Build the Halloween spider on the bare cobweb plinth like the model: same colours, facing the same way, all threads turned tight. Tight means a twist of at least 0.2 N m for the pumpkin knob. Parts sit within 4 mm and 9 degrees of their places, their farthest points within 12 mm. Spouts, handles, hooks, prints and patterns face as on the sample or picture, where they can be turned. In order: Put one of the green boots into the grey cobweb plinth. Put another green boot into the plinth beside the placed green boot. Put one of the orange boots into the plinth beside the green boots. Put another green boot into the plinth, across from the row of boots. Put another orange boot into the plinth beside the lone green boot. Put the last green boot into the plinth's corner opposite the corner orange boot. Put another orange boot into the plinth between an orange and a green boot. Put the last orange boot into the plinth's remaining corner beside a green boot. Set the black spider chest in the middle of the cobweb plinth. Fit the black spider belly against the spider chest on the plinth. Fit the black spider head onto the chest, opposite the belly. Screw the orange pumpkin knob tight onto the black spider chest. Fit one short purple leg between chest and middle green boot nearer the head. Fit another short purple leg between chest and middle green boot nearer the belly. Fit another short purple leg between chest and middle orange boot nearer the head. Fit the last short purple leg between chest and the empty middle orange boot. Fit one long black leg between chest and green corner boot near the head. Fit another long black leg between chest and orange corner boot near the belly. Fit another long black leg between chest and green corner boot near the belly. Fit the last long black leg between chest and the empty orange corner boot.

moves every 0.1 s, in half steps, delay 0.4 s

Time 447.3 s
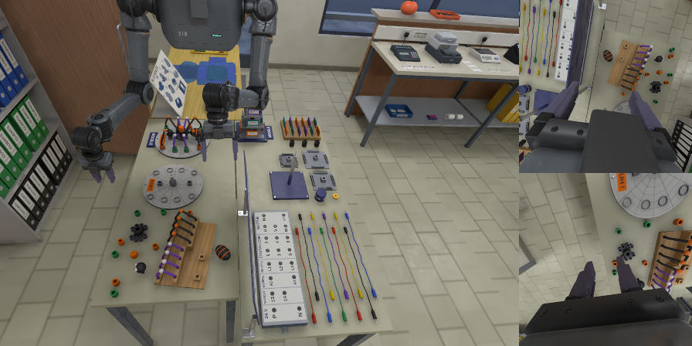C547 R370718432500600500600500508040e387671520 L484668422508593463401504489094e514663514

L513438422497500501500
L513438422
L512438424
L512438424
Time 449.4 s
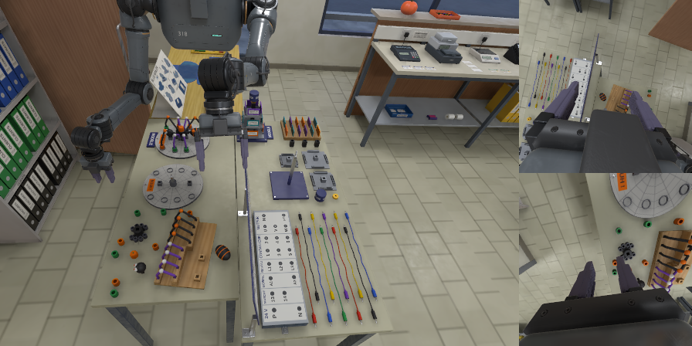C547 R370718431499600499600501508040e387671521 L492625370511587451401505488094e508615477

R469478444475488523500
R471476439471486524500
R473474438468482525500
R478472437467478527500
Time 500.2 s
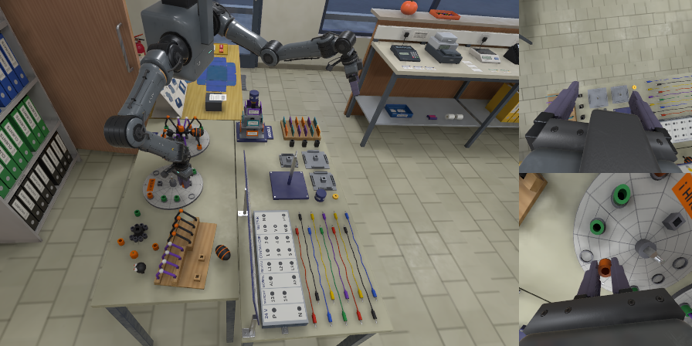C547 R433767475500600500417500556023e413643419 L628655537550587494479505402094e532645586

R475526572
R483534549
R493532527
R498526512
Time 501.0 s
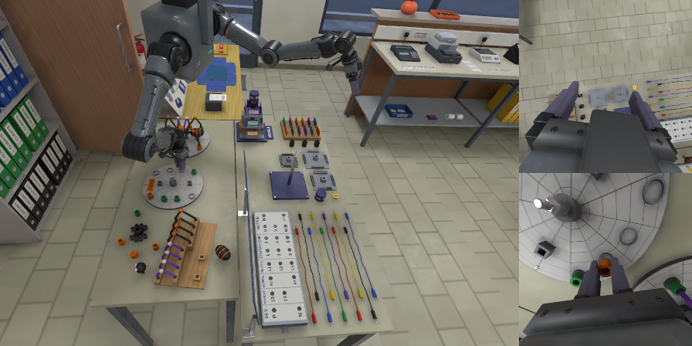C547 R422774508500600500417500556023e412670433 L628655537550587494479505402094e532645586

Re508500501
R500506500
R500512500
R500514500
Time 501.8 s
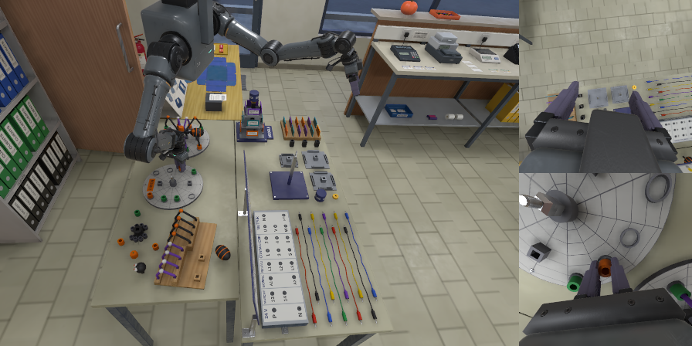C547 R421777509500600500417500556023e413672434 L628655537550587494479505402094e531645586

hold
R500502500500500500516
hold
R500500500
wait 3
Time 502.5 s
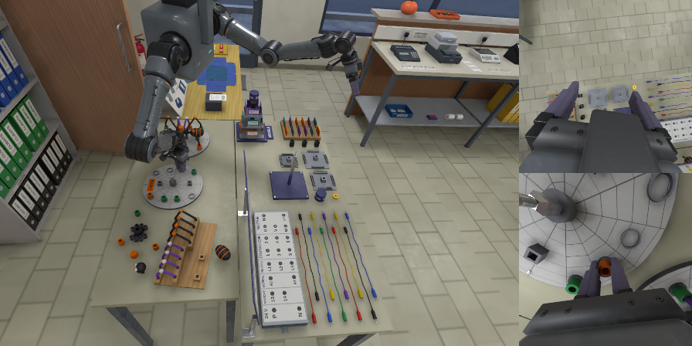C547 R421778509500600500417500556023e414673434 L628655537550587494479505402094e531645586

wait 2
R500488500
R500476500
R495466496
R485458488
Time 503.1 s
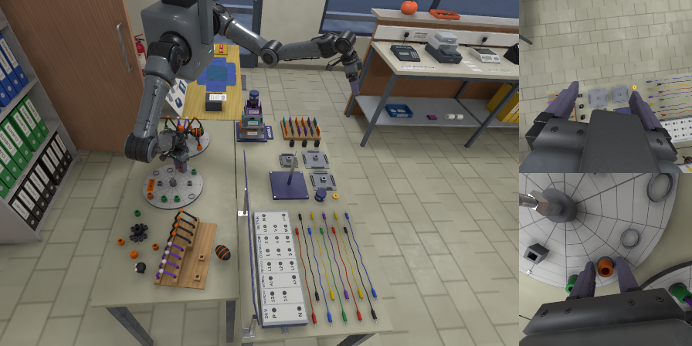C547 R421778509500600500417500556039e414673434 L628655537550587494479505402094e531645586

R468460470
R450468449
R436474429
R430478414
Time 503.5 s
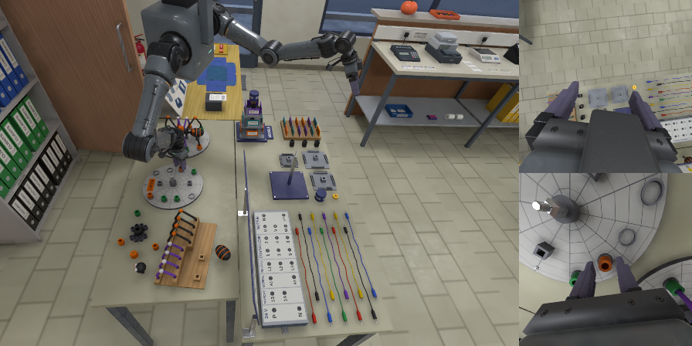C547 R421772508500600500417500556039e413670433 L628655537550587494479505402094e531645586

R431482406
R435488401
R441492397
R447494392
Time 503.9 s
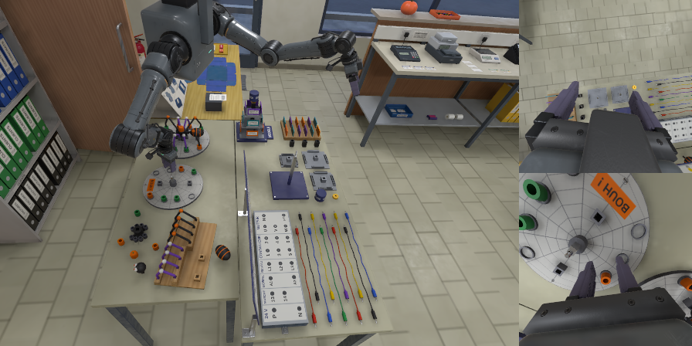C547 R409765495500600500417500556039e408658426 L628655537550587494479505402094e531645586

R452500390
R457506387
R466514391
R474520398
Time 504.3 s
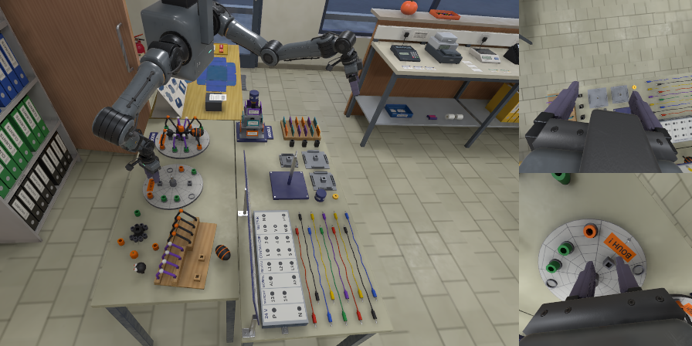C547 R395763473500600500417500556039e404639420 L628655537550587494479505402094e531645586

R484530418
R493538440
R499536468
R498526487
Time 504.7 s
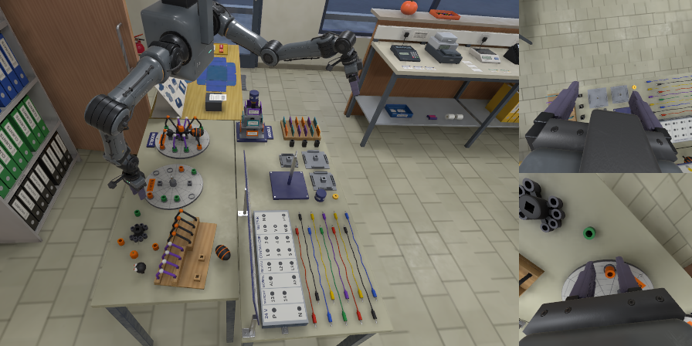C547 R386765448500600500417500556039e404628419 L628655537550587494479505402094e531645586

R499514497
hold
hold
R500506500
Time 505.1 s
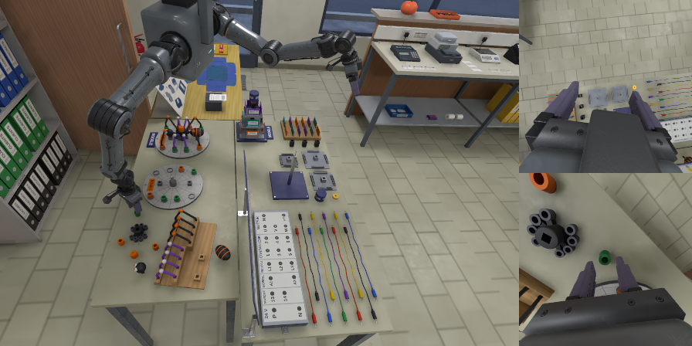C547 R384772437500600500417500556039e404631419 L628655537550587494479505402094e531645586

R502516501
R502526501
R502532501
R502526501
R500518500
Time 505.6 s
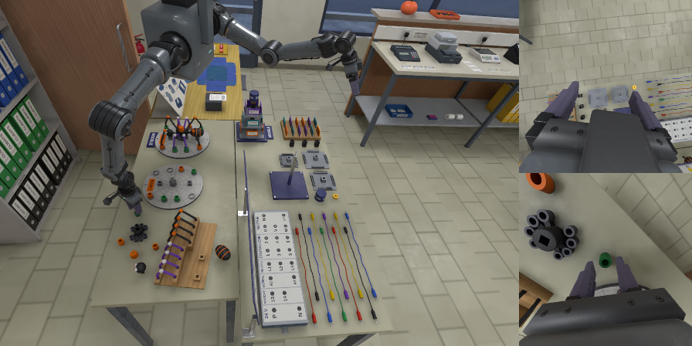C547 R384774436500600500417500556039e404633419 L628655537550587494479505402094e531645586

R500510500
hold
hold
R501500498500500500462
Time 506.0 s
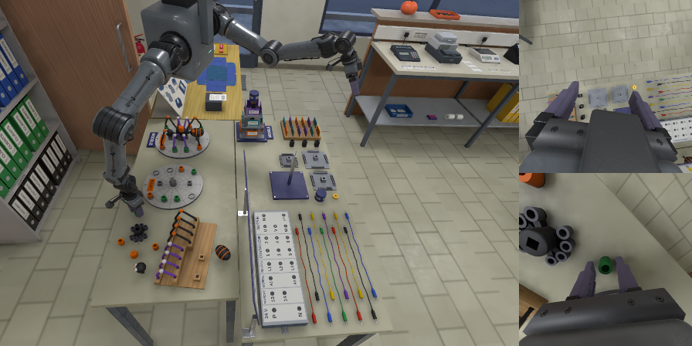C547 R385780437500600500417500556039e405639420 L628655537550587494479505402094e531645586

hold
R500500500
hold
hold
hold
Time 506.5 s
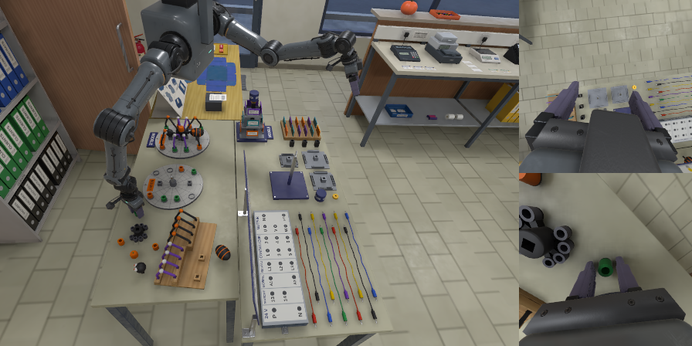C547 R385781437500600500417500556039e405640420 L628655537550587494479505402094e531645586

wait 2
R499488502
R500474506
R501464526
R505460553
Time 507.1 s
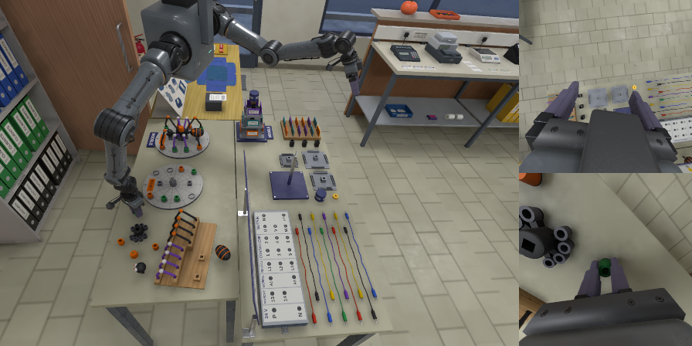C547 R385781437500600500417500556022e405640420 L628655537550587494479505402094e531645586

R508462581
R509466603
R508474615
R509480620e501546509
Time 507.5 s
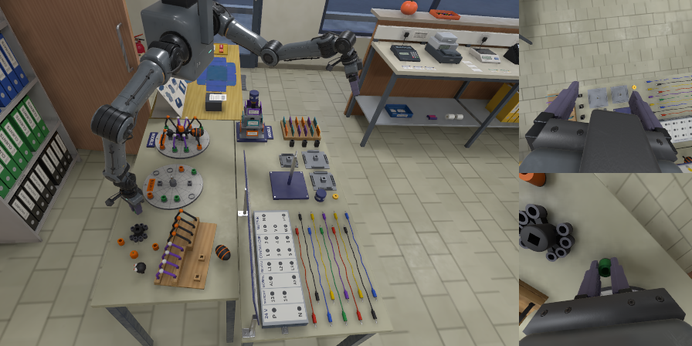C547 R385776439500600500417500556022e404636420 L628655537550587494479505402094e531645586

R508486623
R511492620
R506502616
R508514604
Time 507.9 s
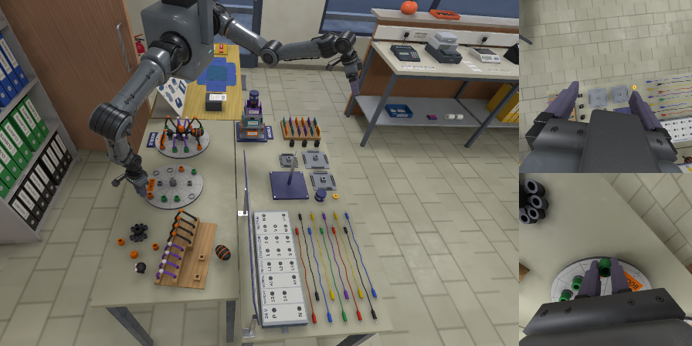C547 R387768460500600500417500556022e403636420 L628655537550587494479505402094e531645586

R508528581
R504538556
R503534529
R501524509
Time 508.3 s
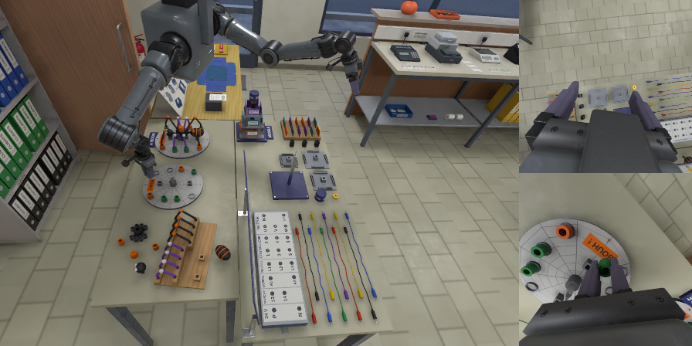C547 R389767487500600500417500556022e403653425 L628655537550587494479505402094e532645586

R500512500
R500504500
hold
hold
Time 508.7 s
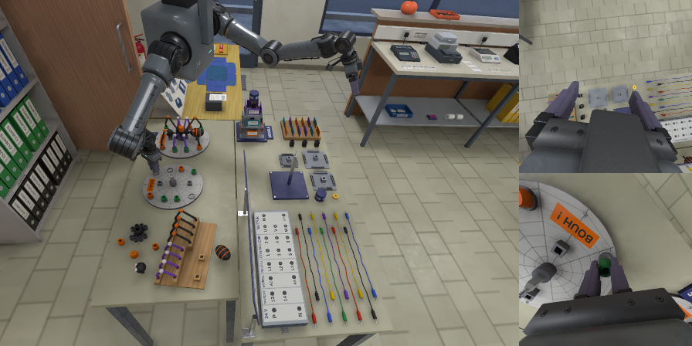C547 R390774501500600500417500556022e402667433 L628655538550587494479505402094e532645586

R500506500
R500512500
R500514500e509508503
R501514498
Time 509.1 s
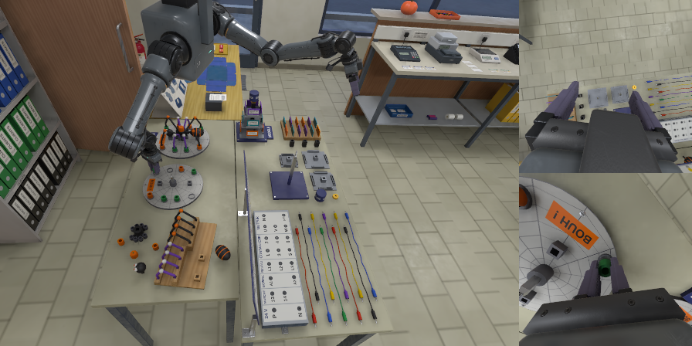C547 R390775501500600500417500556022e402667434 L628655537550587494479505402094e531645586

hold
hold
R500502500500500500517
R500500500
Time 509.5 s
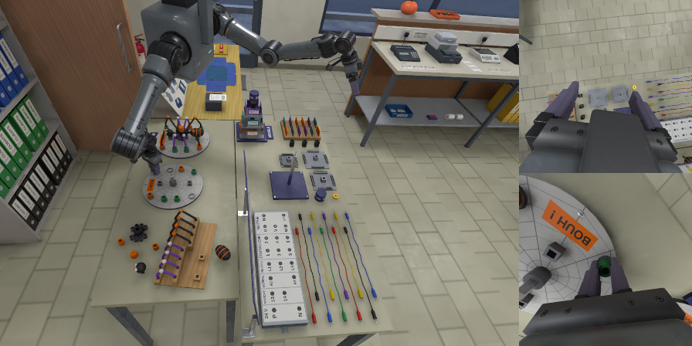C547 R390778501500600500417500556022e403669434 L628655537550587494479505402094e531645586

hold
hold
hold
hold
hold
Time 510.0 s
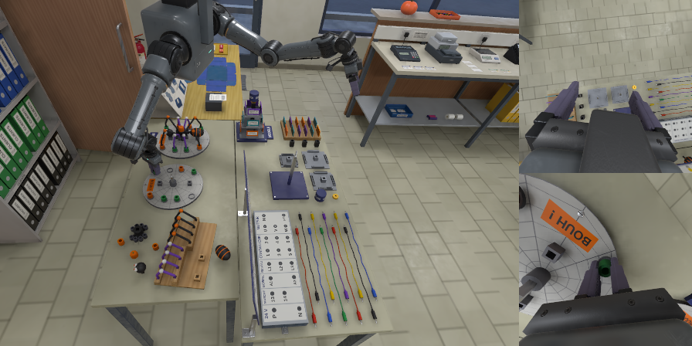C547 R390778501500600500417500556022e403669434 L628655537550587494479505402094e531645586

hold
R500488500
R500476500
R500468494500498500500
R503464484
R509466461500494500500
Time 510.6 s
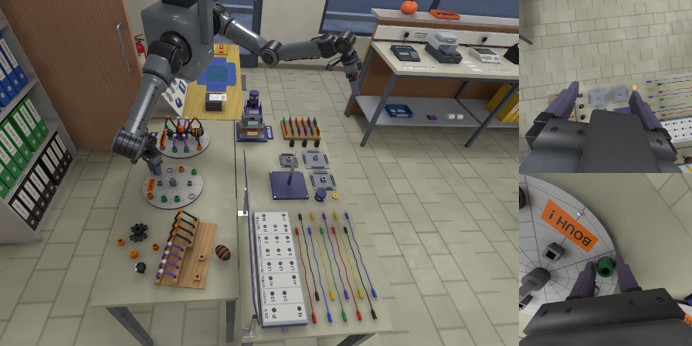C547 R390778501500600500417500556039e403669434 L628655537550587494479505402094e531645586

R516474436500490500500
R523482411500488500500
R526488395500486500500
R529490387500484500500
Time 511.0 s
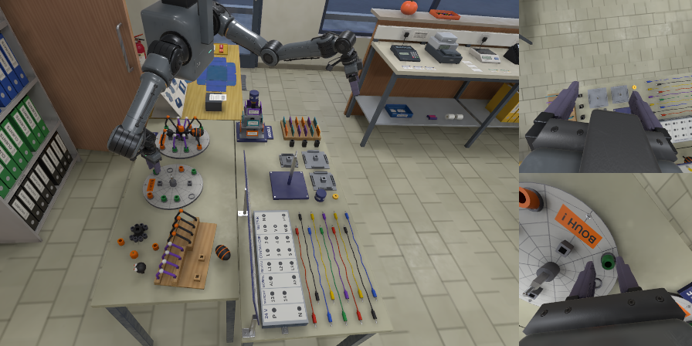C547 R390771498500600500416500555039e403665432 L628655537550587494479505402094e531645586

R527492387500484500500
R527496387500484500500
R527498387500484500500
R530500385500484500500
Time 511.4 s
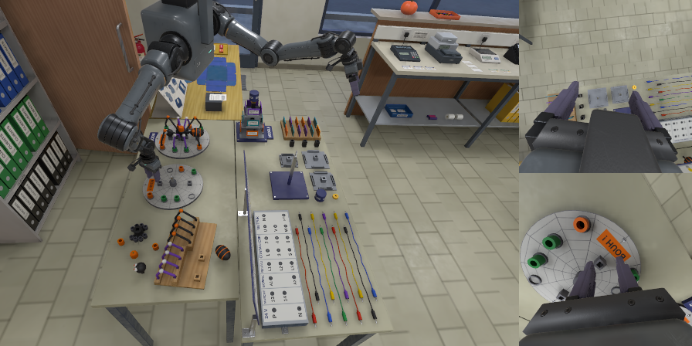C547 R396767477500600500411500546039e405647422 L628655537550587494479505402094e531645586

R530502385500484500500
R528502385500484500500
R527504387500484500500
R529506387500484500500
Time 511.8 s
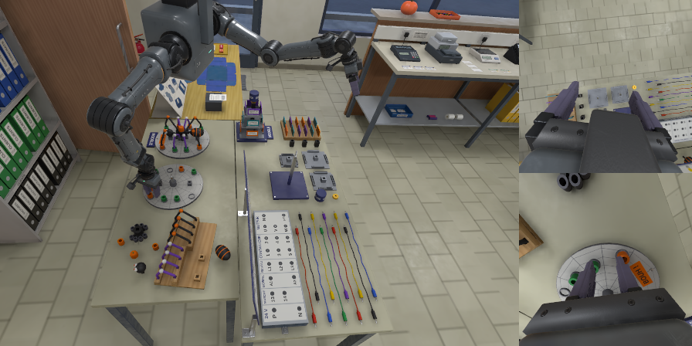C547 R402766452500600500406500534039e405629418 L628655537550587494479505402094e531645586

R529508387500484500500
R528512391500486500500
R524514400500486500500
R520516418500488500500
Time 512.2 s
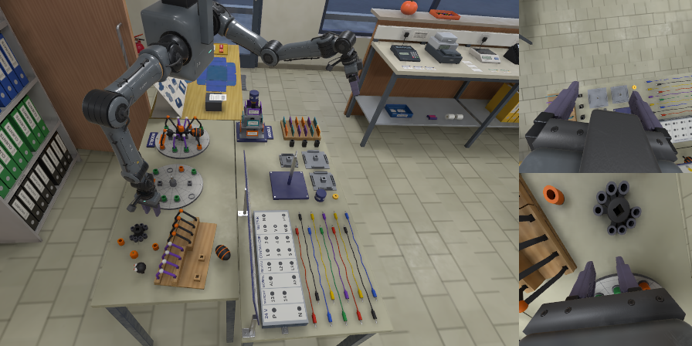C547 R408767426500600500403500522039e405622418 L628655537550587494479505402094e531645586

R516518438500490500500
R509518461
R505516480497496501500
R503510492
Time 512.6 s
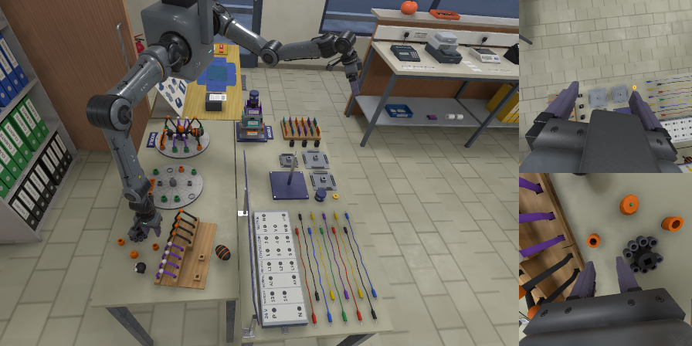C547 R414769403500600501401500511039e407625418 L628655537550587494479505402094e531645586

hold
hold
hold
R500508500
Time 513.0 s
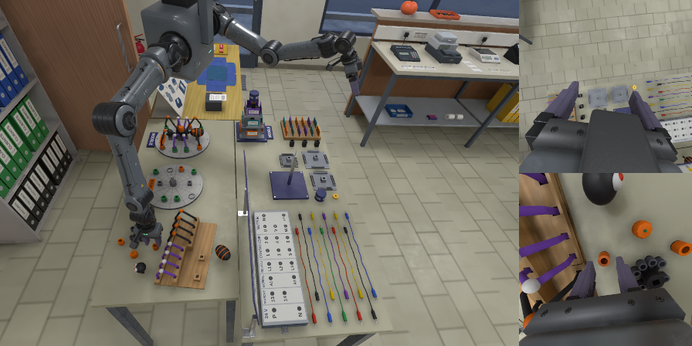C547 R416773395500600500400500507039e409631418 L628655537550587494479505402094e531645586

R500516500
R502526501
R502532501
R501528503
R500518500
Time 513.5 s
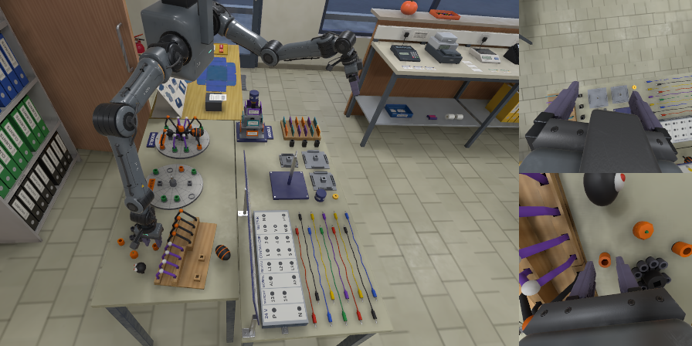C547 R416774395500600500400500507039e409632418 L628655537550587494479505402094e531645586

R499508497
hold
hold
R502500501500500500461
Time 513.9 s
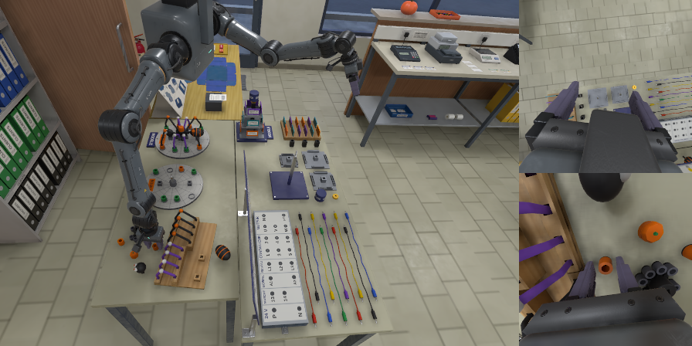C547 R416780395500600500400500507039e411638418 L628655537550587494479505402094e531645586

hold
hold
R500500500
hold
hold
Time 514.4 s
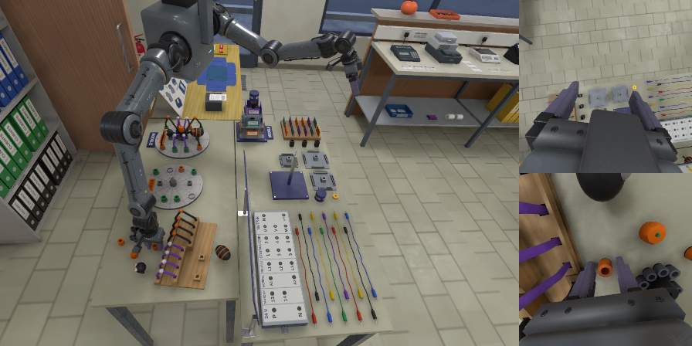C547 R416781395500600500400500507039e411639419 L628655537550587494479505402094e531645586

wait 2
R499490502
R497478508
R490472524
R482470547
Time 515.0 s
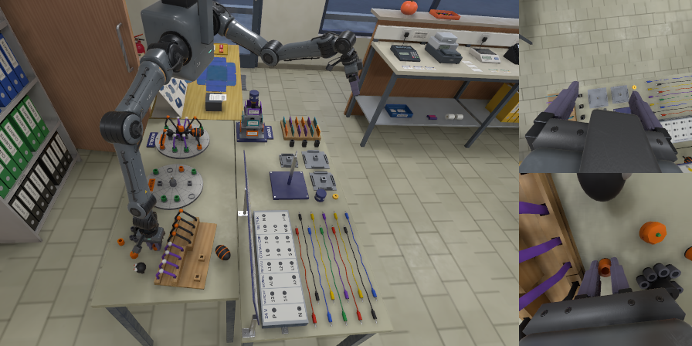C547 R416781395500600500400500507022e411639419 L628655537550587494479505402094e531645586

R474472574
R469474593
R472478605
R474480610
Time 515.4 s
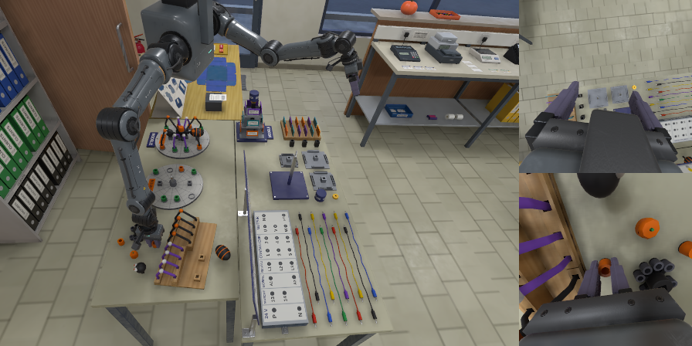C547 R415777398499600500400499507022e410634418 L628655537550587494479505402094e531645586

R477484613
R479486614
R483488615
R485490616
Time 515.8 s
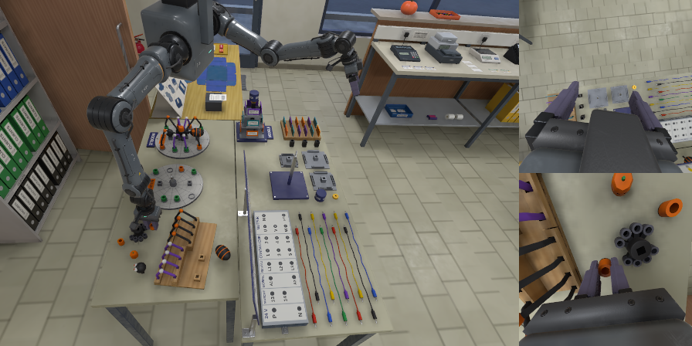C547 R409771417499600500400499507022e407626418 L628655537550587494479505402094e531645586

R489492617
R493494616
R498496616e506562508
R499500616
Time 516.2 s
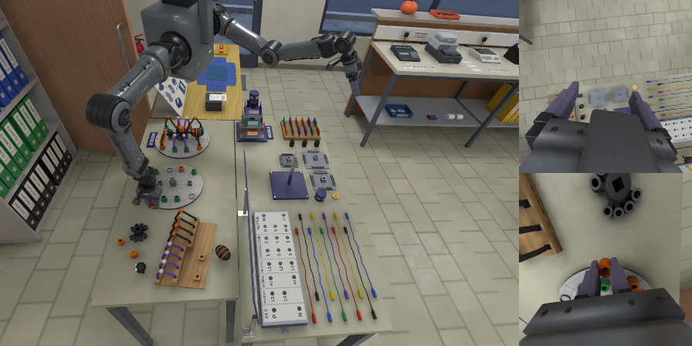C547 R405768442499600500400499507022e406626418 L628655537550587494479505402094e531645586

R506504615501500498500
R504506616
R508512611
R510518599
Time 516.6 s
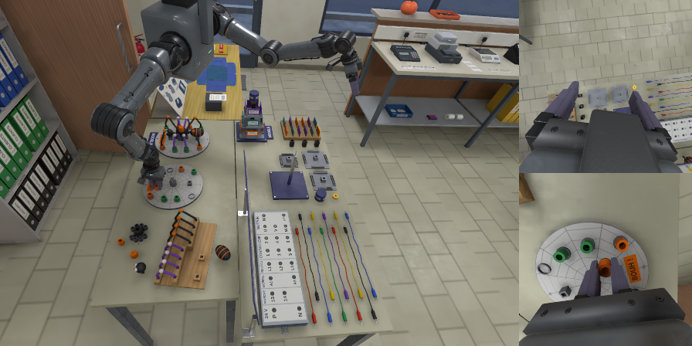C547 R403766469499600500400499507022e406636419 L628655537550587494479505402094e532645586

R511528578
R511532555
R506528530
R503520510
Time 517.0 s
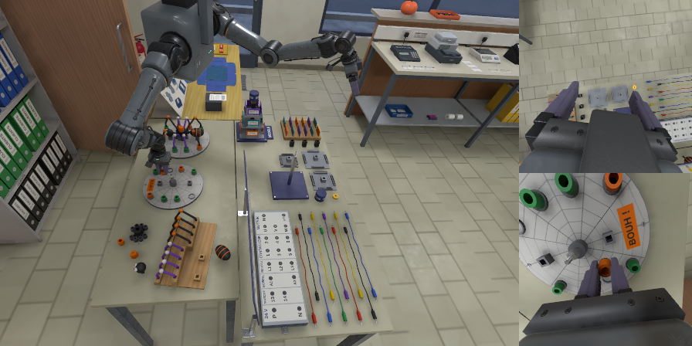C547 R404768494500600500400500507022e407657426 L628655537550587494479505402094e532645586

R500512500
hold
hold
hold
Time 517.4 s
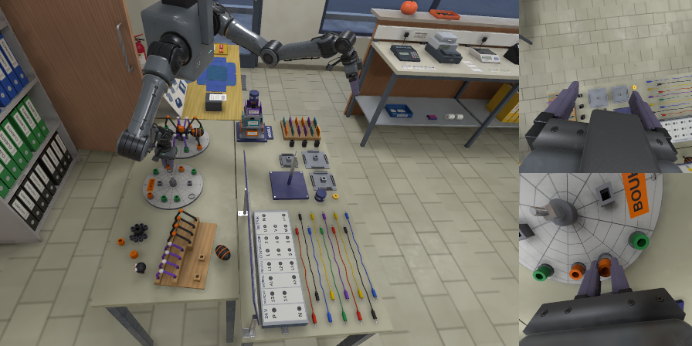C547 R406774507500600500400500507022e408671434 L628655538550587494479505402094e532645586

R500506500
R500512500
R500514500
R500512500
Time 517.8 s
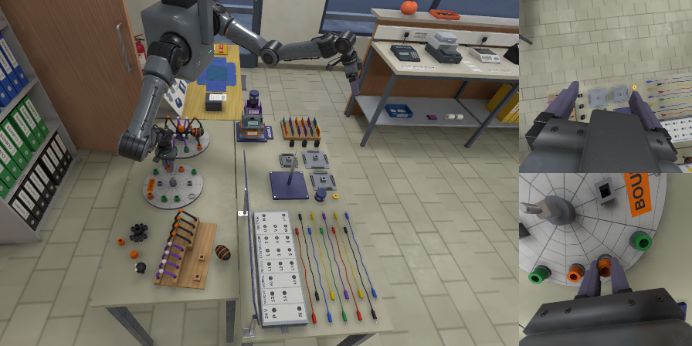C547 R406775507500600500400500507022e408671434 L628655537550587494479505402094e532645586

hold
hold
R500502500500500500517
hold
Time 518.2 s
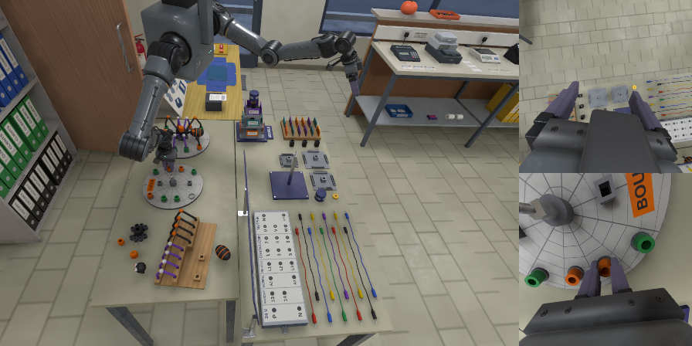C547 R406778507500600500400500507022e408672435 L628655537550587494479505402094e532645586

R500500500
hold
hold
hold
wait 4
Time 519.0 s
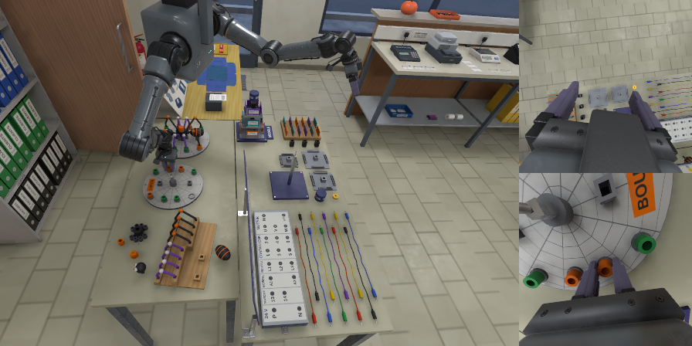C547 R406778507500600500400500507034e408672435 L628655537550587494479505402094e532645586

R500488500e508496496
R500476500
R499468491
R496462482500502500500
R490466456500506500500
R481476432500508500500
